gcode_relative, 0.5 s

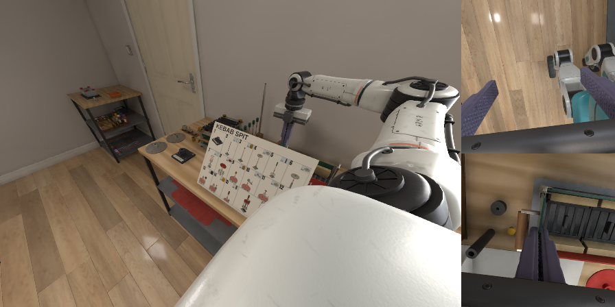R 288 -672 173, 0 0 -100, -100 1 0, 2. L 247 279 365, 0 0 -100, 0 -100 0, 128. Base. Head -52 38. Camera 123 -68 560, 49 -62 -61, -79 -61 0

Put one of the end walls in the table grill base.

T1 G91 G1 X0.1 Y-0.3 Z-33.1 A0.0 B0.0 C0.0 S0.0
